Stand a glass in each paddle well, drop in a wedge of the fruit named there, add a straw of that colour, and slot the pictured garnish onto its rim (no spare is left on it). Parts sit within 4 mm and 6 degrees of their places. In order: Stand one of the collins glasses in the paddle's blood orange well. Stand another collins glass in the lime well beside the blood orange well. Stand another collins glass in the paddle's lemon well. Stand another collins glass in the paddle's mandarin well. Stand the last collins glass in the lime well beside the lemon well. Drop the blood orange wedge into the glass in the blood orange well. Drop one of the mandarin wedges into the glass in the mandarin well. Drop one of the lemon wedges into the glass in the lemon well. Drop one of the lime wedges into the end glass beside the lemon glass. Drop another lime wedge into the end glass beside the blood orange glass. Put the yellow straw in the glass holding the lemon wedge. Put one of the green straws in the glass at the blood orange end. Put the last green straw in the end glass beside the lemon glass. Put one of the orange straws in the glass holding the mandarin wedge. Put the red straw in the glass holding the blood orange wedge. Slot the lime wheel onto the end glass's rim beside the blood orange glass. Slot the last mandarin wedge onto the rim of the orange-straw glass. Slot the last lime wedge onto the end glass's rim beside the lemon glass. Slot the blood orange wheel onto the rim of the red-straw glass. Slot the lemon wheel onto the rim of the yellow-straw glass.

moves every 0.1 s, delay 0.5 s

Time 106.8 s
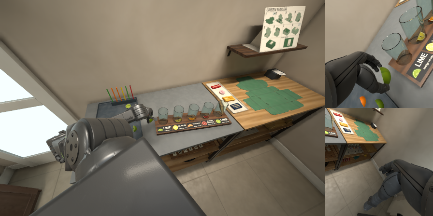C549 R631569210500600500576500565081t513490603i518589604m503590605r489590602l476588586e574518132 L483644358499600501482501402043t513490605i520432606m506437605r492466551l482467547e414598292 E550548

L513511510500508499500
hold
hold
hold
hold
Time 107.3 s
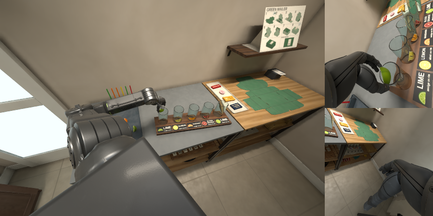C549 R631569210500600500576500565081t513490603i518589604m503590605r489590602l476588586e574518131 L501636371498600500449499414043t513490605i520432606m506437605r492466551l482467547e421589316 E550548

hold
L499500500
hold
L499502499t501497500i500502500
L500506499t500501500i500501500
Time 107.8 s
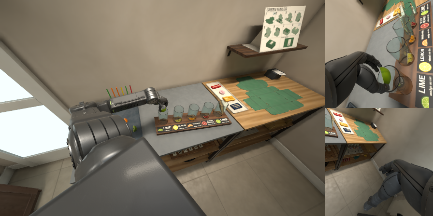C549 R631569210500600500576500565081t513490603i518589604m503590605r489590602l476588586e574518132 L504638373499600500445499417043t513490605i520432606m506437605r492466551l482467547e424589319 E550548

L500508499i500499500m500499500
L500508499t500502500i500498500m500498500
L500506499t500502500i500497500m500497500
L500504499t500504500i500495500m500493500r500500501l500500501
Lt500508500i500492500m500487500r500500502
L499498499t500506500i500494500
L499491499r500500502l501500501
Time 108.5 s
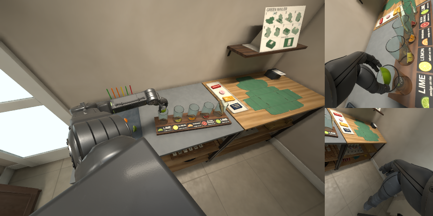C549 R631569210500600500576500565081t513490603i518589604m503590605r489590602l476588586e574518132 L504640373499600500445499417045t513491605i520431606m506437605r492466551l482467547e424589319 E550548

L499481499r500500502l501500501
L499473499l500500501
L499470499r500500502l500500501
L499474499l500500501
L499483499
